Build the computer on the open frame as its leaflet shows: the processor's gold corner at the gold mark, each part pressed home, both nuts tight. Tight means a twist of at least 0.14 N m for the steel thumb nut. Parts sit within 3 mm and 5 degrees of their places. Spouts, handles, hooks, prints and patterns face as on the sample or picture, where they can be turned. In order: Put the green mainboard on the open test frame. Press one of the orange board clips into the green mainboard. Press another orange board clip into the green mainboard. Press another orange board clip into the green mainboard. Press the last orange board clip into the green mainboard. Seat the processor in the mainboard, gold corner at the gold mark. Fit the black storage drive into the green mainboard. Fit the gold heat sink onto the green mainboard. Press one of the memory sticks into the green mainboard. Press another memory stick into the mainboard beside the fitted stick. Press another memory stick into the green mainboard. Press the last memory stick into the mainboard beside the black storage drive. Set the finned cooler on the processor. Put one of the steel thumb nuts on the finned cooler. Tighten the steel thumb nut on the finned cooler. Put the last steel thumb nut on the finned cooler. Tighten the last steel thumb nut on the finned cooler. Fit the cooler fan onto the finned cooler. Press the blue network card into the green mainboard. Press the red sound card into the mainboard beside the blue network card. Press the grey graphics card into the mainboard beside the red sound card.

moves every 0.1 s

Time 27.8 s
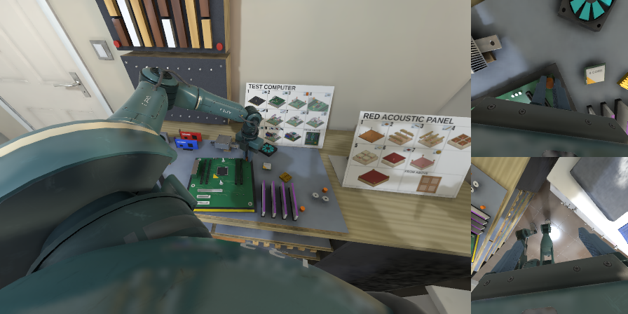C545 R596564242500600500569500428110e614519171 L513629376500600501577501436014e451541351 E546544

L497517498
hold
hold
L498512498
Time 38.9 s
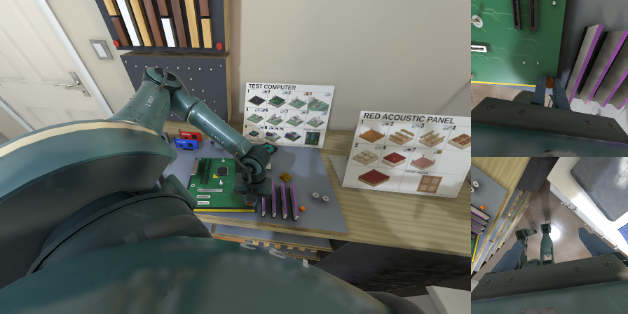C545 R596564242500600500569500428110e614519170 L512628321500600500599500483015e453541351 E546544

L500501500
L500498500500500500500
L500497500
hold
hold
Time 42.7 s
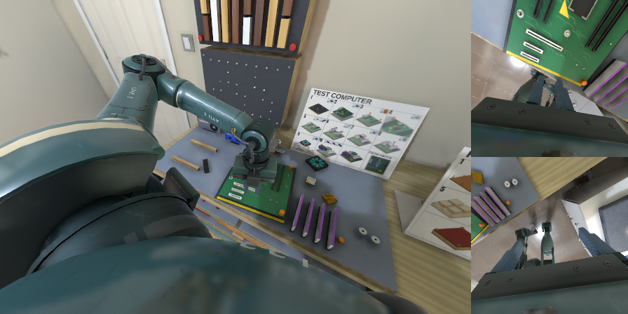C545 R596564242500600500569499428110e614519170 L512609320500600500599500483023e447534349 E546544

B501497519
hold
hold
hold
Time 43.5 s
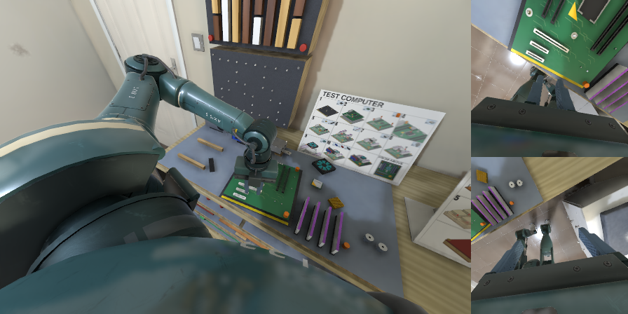C545 R597564241501600500569499428110e614520169 L514609320500600500599500485030e448534350 E546544

R516512487 L522503489500493500500
R522518481 L532505485500490500500
R528523475 L542506481500487500500
R533526472 L548507479500485500500e561501498
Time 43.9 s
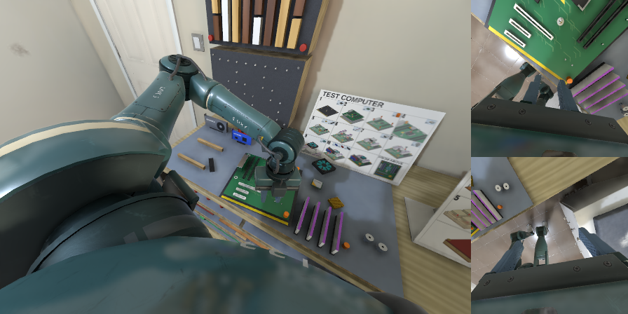C545 R607572232500600500569500428110e612527160 L529611313500600500600500501034e466534351 E546544

R534527471 L549507478500484500500e560502493
R534526471 L550507477500484500500e559505488
R529523474 L549507477500484499500
R525520478 L550507477500484499500
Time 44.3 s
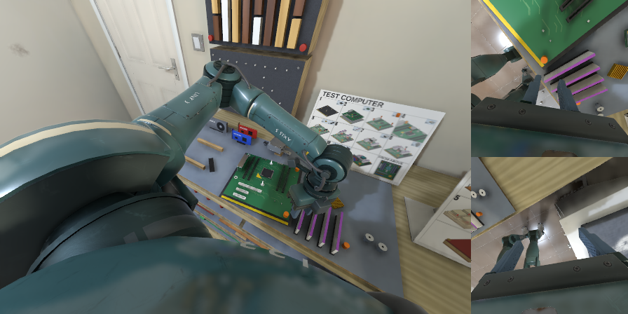C545 R620583221500600500569500428110e606534148 L551615303500600500597500525034e491536347 E546544

R517514485 L550507477500484499500
R511508491 L550507477500485499500
R505504496 L549507478500485499500
L546507480501485500500
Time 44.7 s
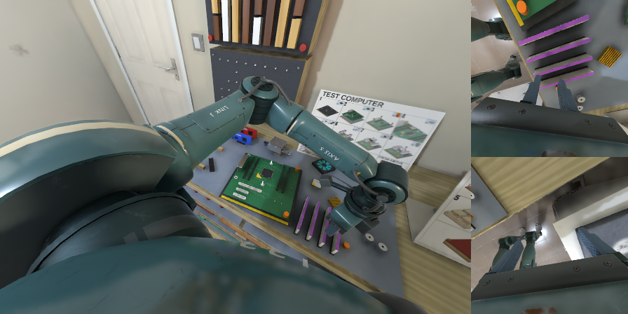C545 R624587217500600500569500428110e604537145 L572618293500600500588500547034e511541335 E546544

L539507483501488500500
L530507487500491499500
L517509493500494499500
L507511499
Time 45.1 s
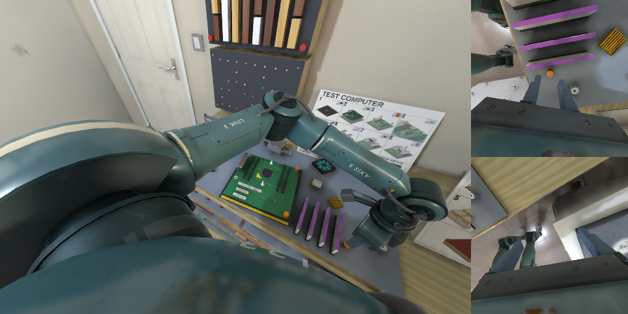C545 R624587217500600500569499428110e604537145 L583621288500600500582500558034e522545325 E546544

L502508501
hold
hold
hold
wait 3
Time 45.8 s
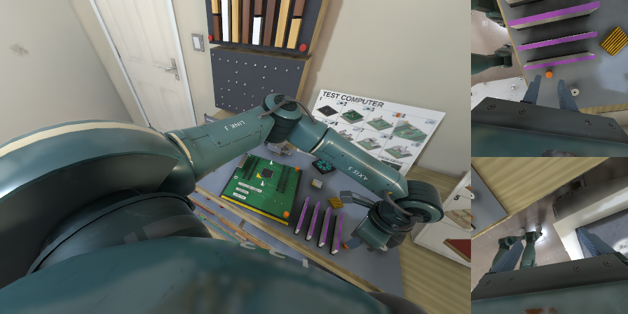C545 R624586217500600500569499428110e604537145 L583623288500600500582500558034e522546325 E546544

L500506500
L500512500
L499519500
L499522500
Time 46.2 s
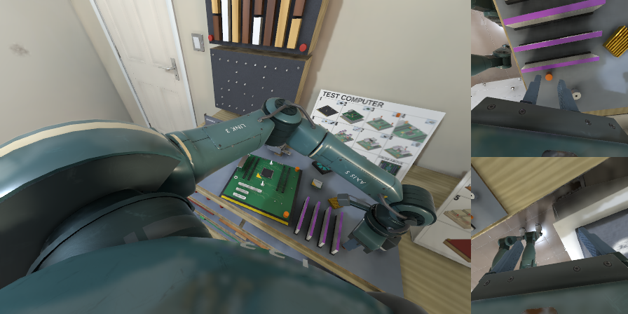C545 R624586217500600500569499428110e604537145 L583627288500600501582500557034e522549324 E546544

L500520499
L501514499
L500508500
hold
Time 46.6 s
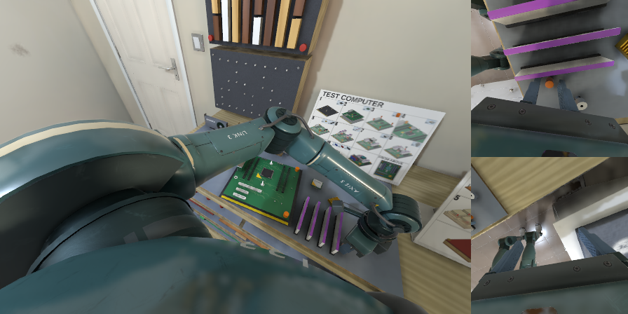C545 R624586217500600500569499428110e604537145 L583634288500600500582500557034e523553323 E546544

hold
L500500500500500500466
hold
hold
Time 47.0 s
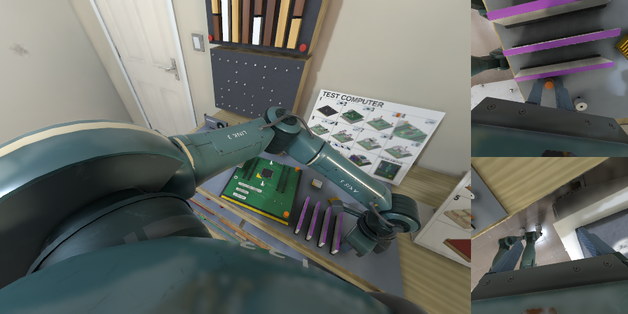C545 R624586217500600500569499428110e604537145 L583634288500600501582500557019e523553323 E546544

hold
hold
hold
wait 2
L500494500
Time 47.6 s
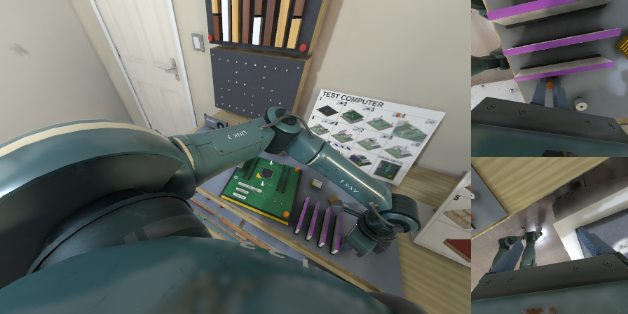C545 R624586217500600500569499428110e604537145 L583634288500600501582500557014e523553323 E546544

L500487500
L499476501
L497469503
L492472511500501500500e489479514
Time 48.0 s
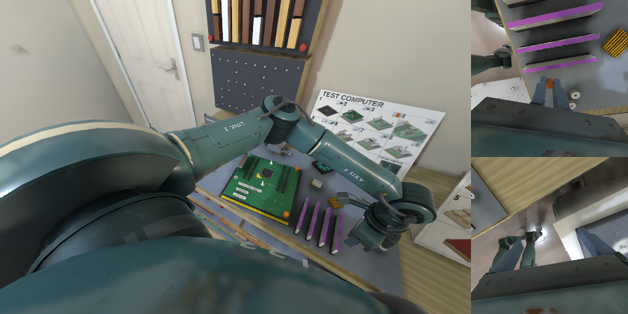C545 R624586217500600500569500428110e604537145 L582623289500600500582499557014e521547325 E546544

L485479521
L477489532500502500500
L472496539500503501500
L469499544500504501500
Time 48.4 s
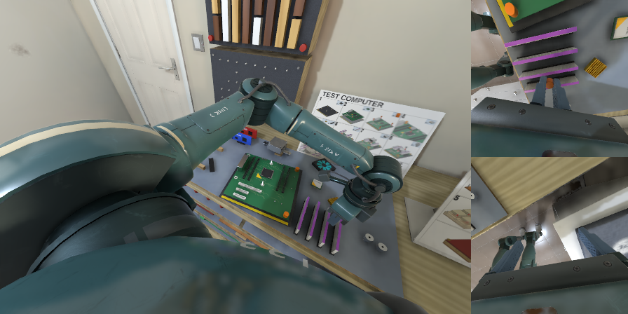C545 R624587217500600500569500428110e604537145 L572619304500600500584500554014e511542335 E546544

L468499544500504500500
L468498545500504500500
L469498544500503501500
L469499544500503501500
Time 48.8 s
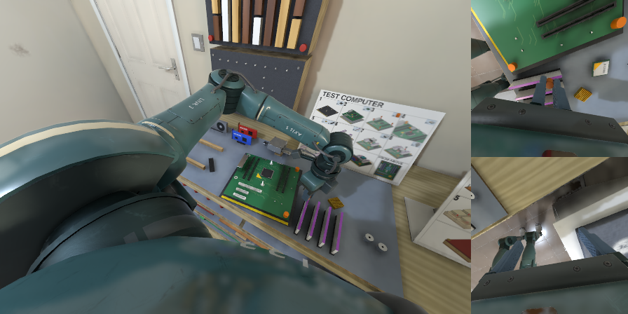C545 R624587217500600500569500428110e604537145 L558618323500600500587500550014e493540346 E546544

L468499544500504500500
L468499544500504500500e461494510
L469498544500503500500
L469498544500503500500
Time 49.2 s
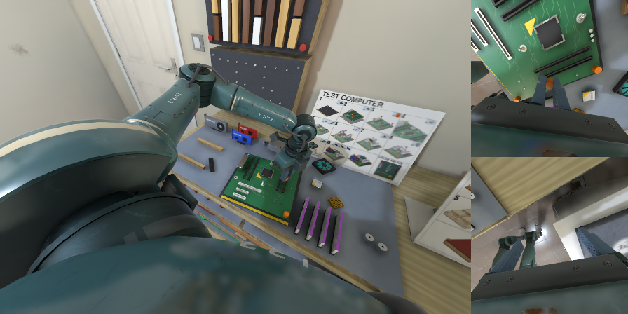C545 R624587217500600500569500428110e604537145 L544617342501600500589499545014e476538351 E546544

L469499544500503501500
L469499544500503501500
L469498544500504500500
L468498544501504500500
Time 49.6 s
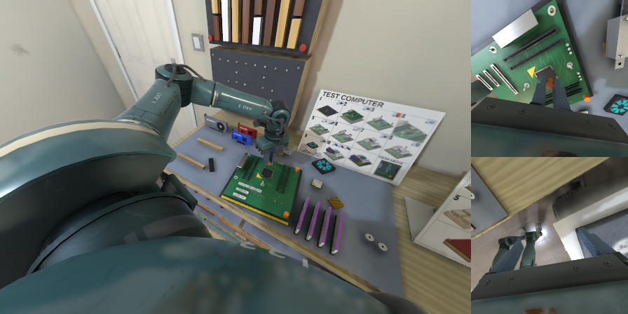C545 R624586217500600500569500428110e604537145 L530617361500600500592500540014e462539352 E546544

L468498545501503500500
L470499543500503500500e483498498
L473501539500503500500
L478507531501503500500
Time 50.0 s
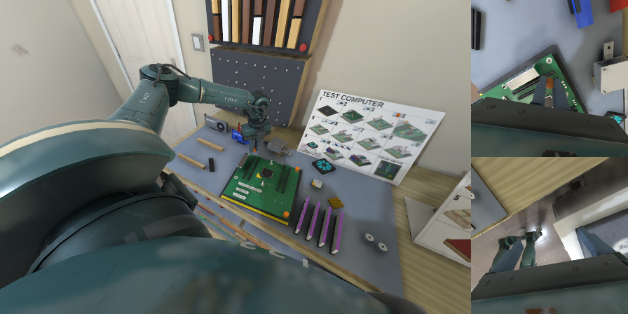C545 R624586217500600500569500428110e604537145 L517617379500600500593500536014e453539351 E546544

L485515521
L492516511
L498514504
hold
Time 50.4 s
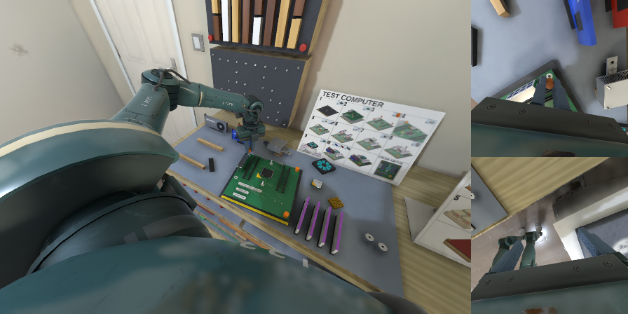C545 R624586217500600500569499428110e604537145 L514623383500600501594500535014e452541351 E546544

hold
L500500499
hold
hold
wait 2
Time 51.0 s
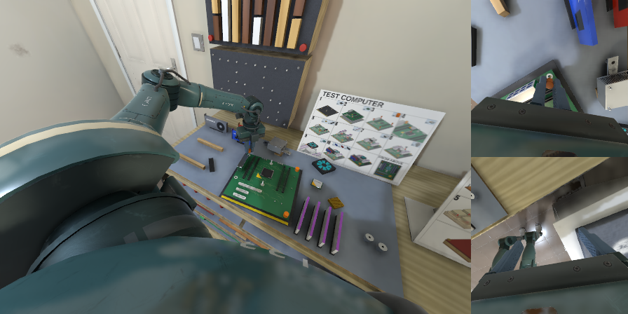C545 R624586217500600500569499428110e604537145 L514623383500600501594500535014e452542351 E546544

L500504500
L500508501
L500511501
L501511500
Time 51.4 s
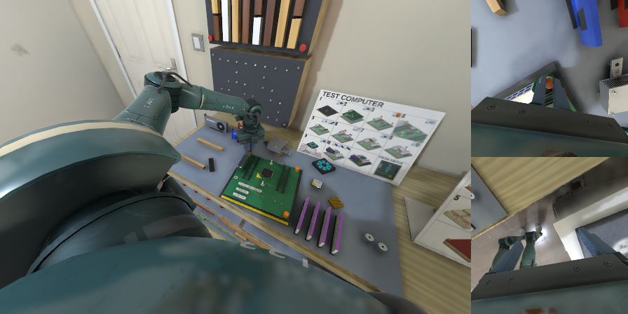C545 R624586217500600500569499428110e604537145 L514626383500600501594500535014e453543351 E546544

L500511499
R500500500 L499514499499501500500
L499513499
L498513498499500501500
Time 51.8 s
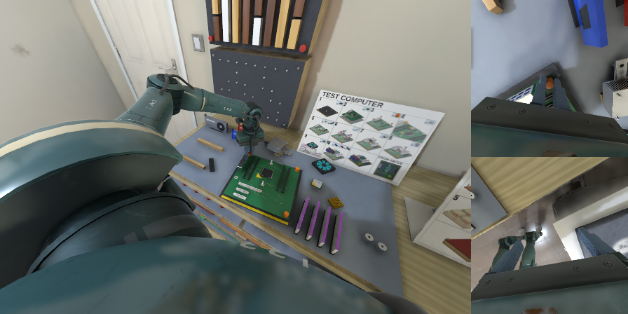C545 R624587217500600500569500428110e604537145 L514629384500600501594500534014e454544352 E546544

hold
L498513498499500501500
hold
hold
L498516498
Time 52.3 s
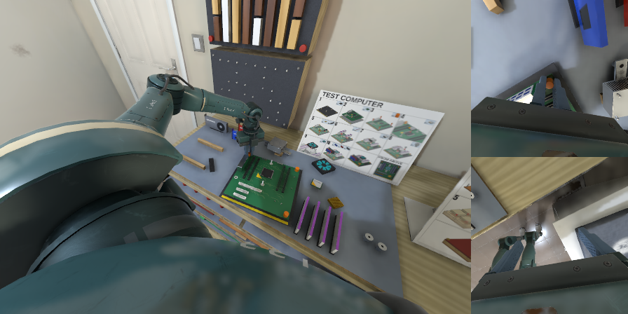C545 R624587217500600500569500428110e604537145 L514629384500600501594500535014e455544352 E546544

L498517498
L498518498
L498517498
L498513498
L499508499
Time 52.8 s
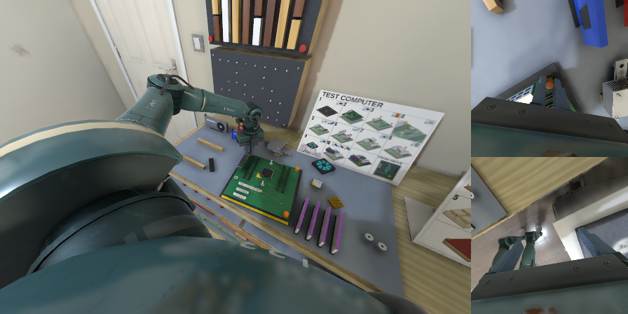C545 R624587217500600500569500428110e604537145 L514628384500600501594500535014e454544352 E546544

L500503499499500500500
L501499500
L501498500
hold
hold
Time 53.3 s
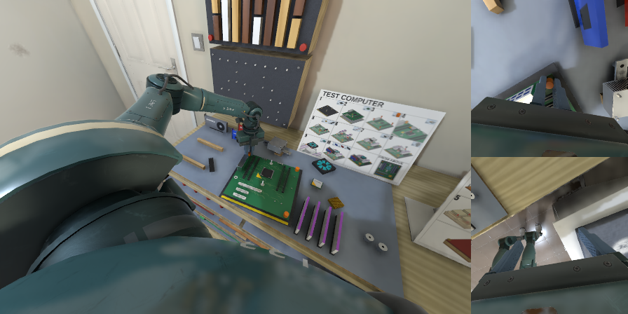C545 R624586217500600500569499428110e604537144 L514628383500600500594500535014e454544351 E546544

hold
hold
L501498500500500500510
L501498500500500500509
hold
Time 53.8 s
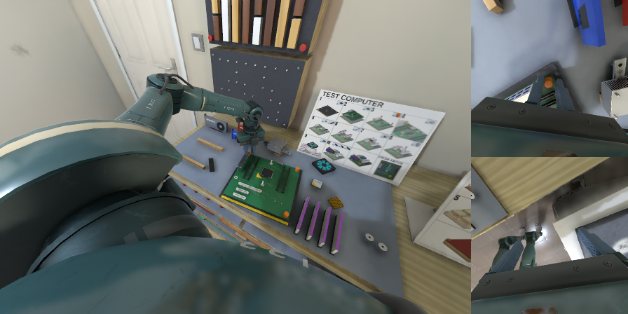C545 R624586217500600500569499428110e604537145 L515628383500600500594500535023e454544351 E546544

hold
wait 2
L499495500
L499489500
L499479502
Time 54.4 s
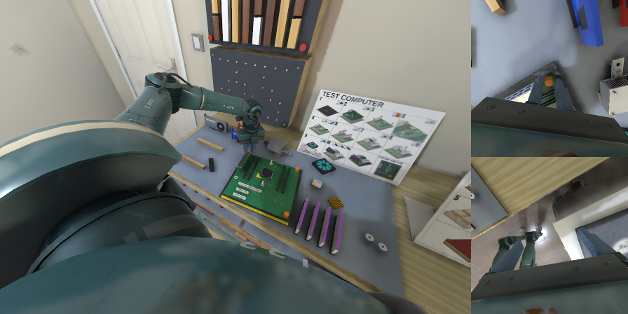C545 R624586217500600500569499428110e604537145 L514626383500600500594500535023e453543351 E546544

L497472504500498500511
L492471511500493500500
L486475519500488500500
L483480526500485500500e496492499
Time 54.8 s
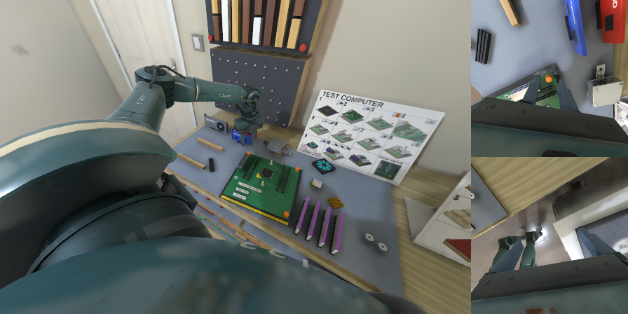C545 R624586217500600500569499428110e604537145 L511614388500600500590500544034e450539351 E546544

L481484528500483500500e499492500
L481486528500482500500
L480486529500482500500
L481485529500483501500
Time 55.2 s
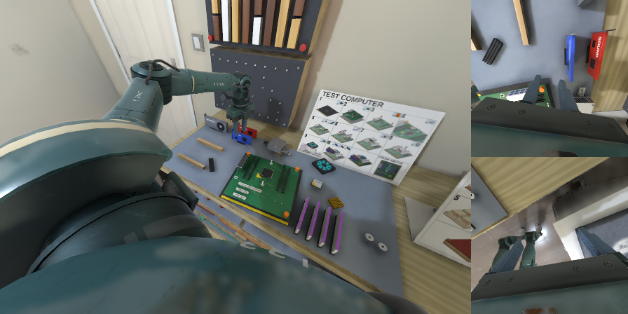C545 R624586217500600500569499428110e604537145 L503607400500600500575500566034e449537350 E546544

L481486528500483501500
L482487527500484500500
L485488523501486500500
L489491517501490500500
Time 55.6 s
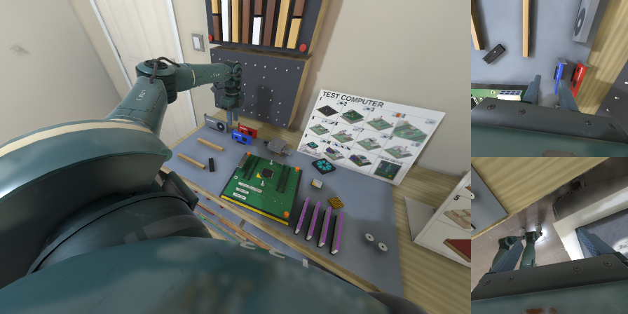C545 R624586217500600500569499428110e604537145 L495601411500600500558500582034e453536351 E546544

L493495510500494500500
L497498505
L499500502
hold
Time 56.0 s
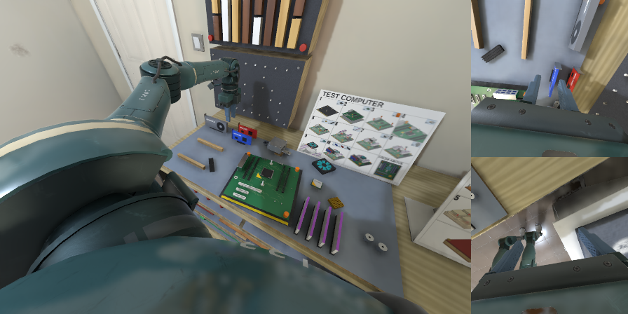C545 R624586217500600500569499428110e604537145 L493600414500600500553500585034e455536351 E546544

hold
hold
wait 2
L500500495
L500500488
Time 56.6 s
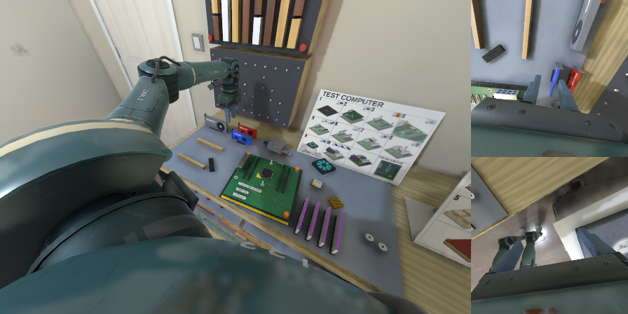C545 R624586217500600500569499428110e604537145 L493600413500600500553500585034e453536351 E546544

L500499477
L500499466
L500499456500499500500
L500500450
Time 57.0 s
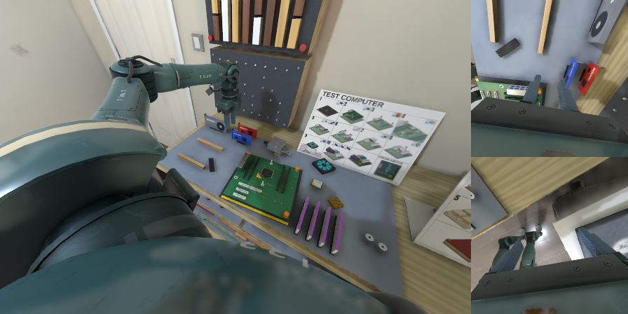C545 R624586217500600500569499428110e604537145 L493600397500600500553500585034e440535348 E546544

L500500447
L500499448
L500499454
L500500461
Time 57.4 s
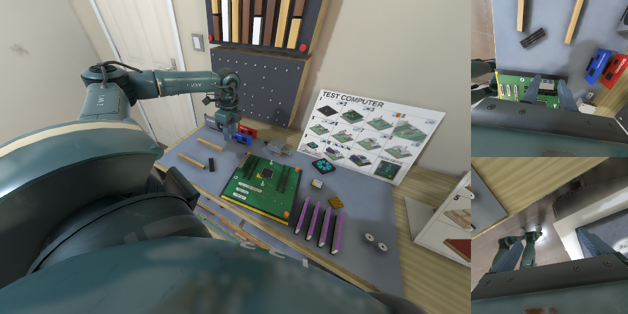C545 R624586217500600500569499428110e604537145 L493599376500600501552499585034e428537343 E546544

L500500473
L500500484
L501500492
hold
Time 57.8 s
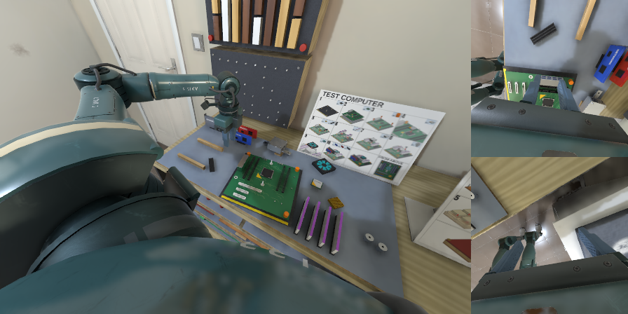C545 R624586217500600500569499428110e604537145 L494599370500600500552500585034e425537342 E546544

hold
hold
B500501499
B498504497
B496508494
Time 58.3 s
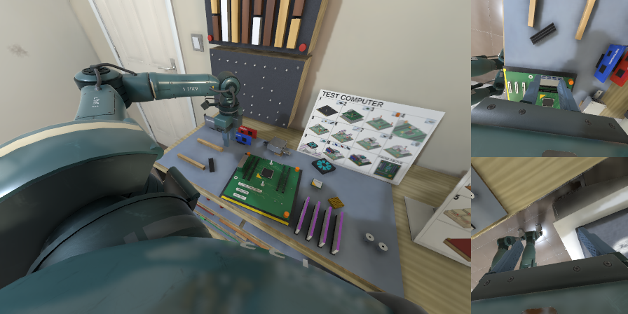C545 R624587217500600500569500428110e605537145 L493599370500600500552500585034e425537341 E546544

B494513490
B492517487
B490521484
B489524481
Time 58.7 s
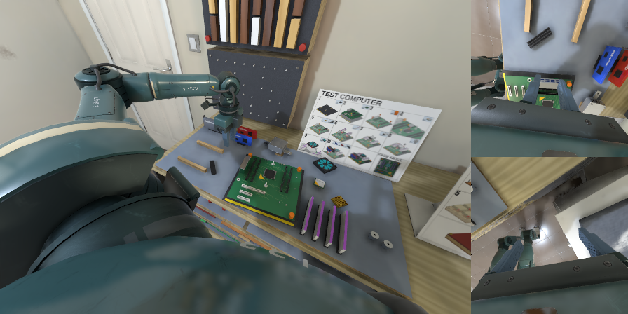C545 R624586217500600500569500428110e606537145 L494599370500600500552500585034e425537341 E546544

L499500500 B488527478
B486530476
B485533474
B484535473
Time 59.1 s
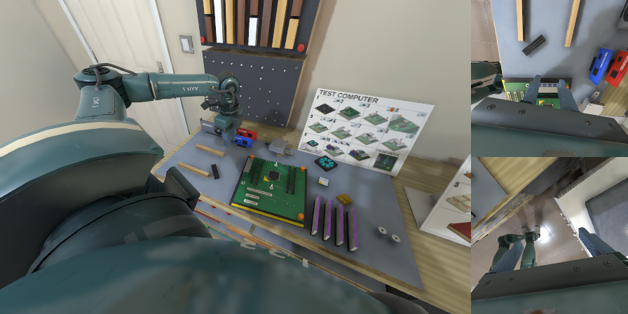C545 R624586217500600500569500428110e607537145 L494599370500600500552500585034e426538340 E546544

B484537472
B483538471
B483538470
B483538471
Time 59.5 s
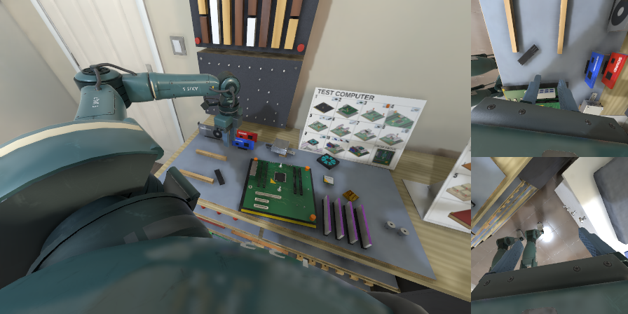C545 R624586217500600500569499428110e607537145 L494599370500600500552500585034e426538340 E546544

B483538470
B483537471
B484536472
B485533474
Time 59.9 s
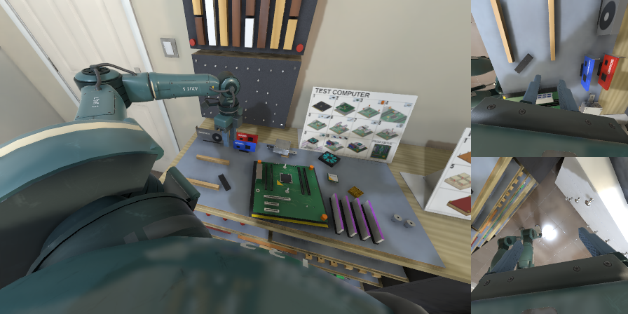C545 R624586217501600500569499428110e607537145 L494599370500600500552500585034e426537340 E546544

B486531476
B487528478
B489525480
B490522483
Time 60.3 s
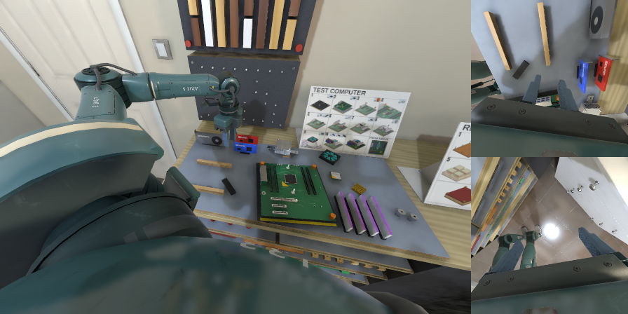C545 R624586217501600500569499428110e606537145 L494599370500600500552500585034e426538341 E546544

B491518486
B493514489
B496510493
B498505496
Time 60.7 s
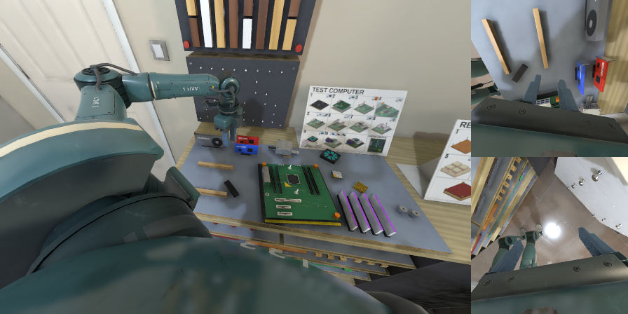C545 R624586217501600500569499428110e605537145 L494599370500600500552500585034e425538341 E546544

hold
hold
hold
hold
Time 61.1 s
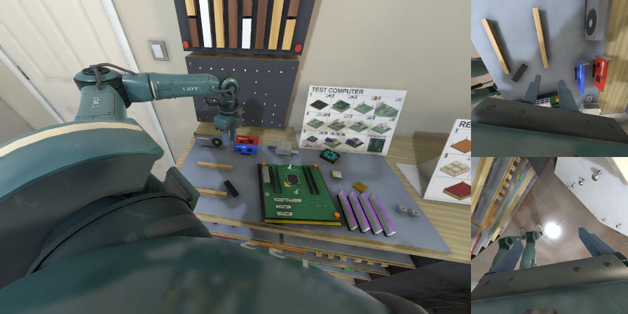C545 R624586217500600500569499428110e604537145 L493599370500600500552500585034e425537342 E546544

hold
hold
L497501504500502500500
L492502510500505500500
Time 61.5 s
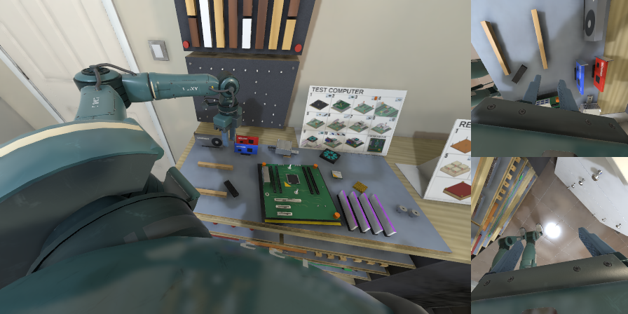C545 R624586217500600500569500428110e604537145 L493600371500600500554500584034e425538342 E546544

L485504518500509500500
L479505526500513500500
L474506533500516500500
L470507538500518500500
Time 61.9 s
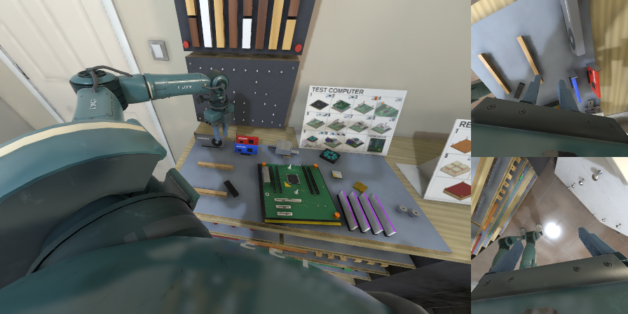C545 R624586217500600500569499428110e604537145 L481602385500600499573500569034e423539340 E546544

L469508538501519500500
L469508539501519500500
L470508539500519500500
L470508539500520500500
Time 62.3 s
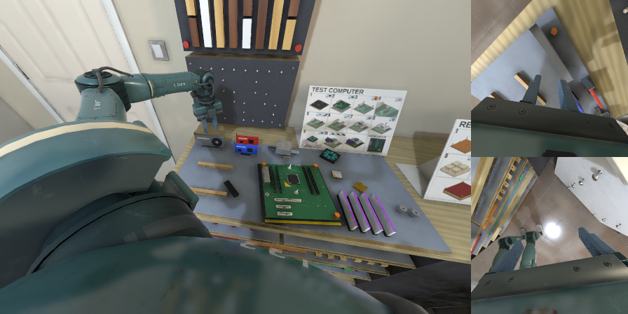C545 R624586217500600500569499428110e604537145 L469606400500600499587500549034e424539341 E546544

L470507538501519500500
L471508537501518500500e518499510
L477513529501515501500
L484518521501511501500
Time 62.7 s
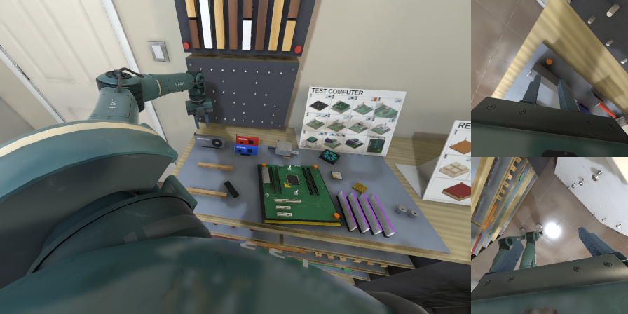C545 R624587217500600500569499428110e604537145 L458611414499600500596501527034e432541345 E546544

L492518511501506500500
L498514504
L500508501500501500500
hold
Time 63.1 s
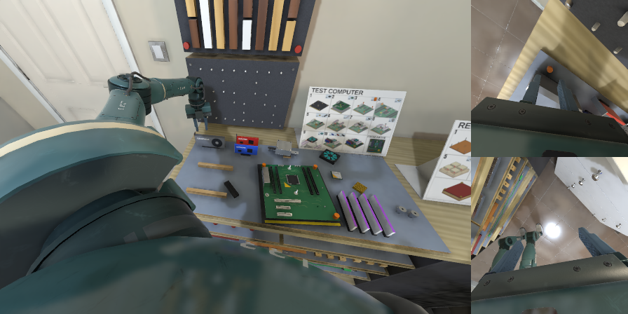C545 R624587217500600500569499428110e604537145 L456616416500600500597500523034e435543346 E546544

L500500500
hold
hold
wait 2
L500494500
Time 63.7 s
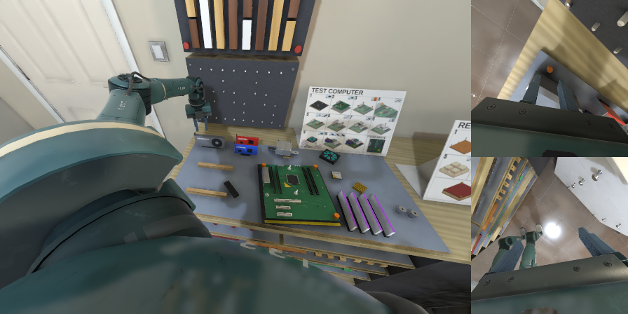C545 R624587217500600500569499428110e604537145 L456616416499600500597501523034e435543346 E546544

L500489500
L500486500
L500488500500500500490
L501498500
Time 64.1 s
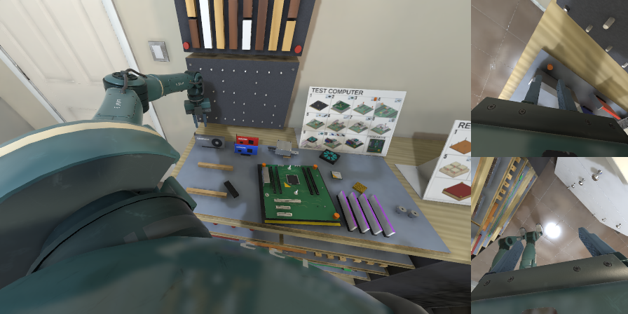C545 R624587217500600500569499428110e604537145 L456611416500600500597500523026e434541346 E546544

L501510500
L501519500
L500522500
L500522500
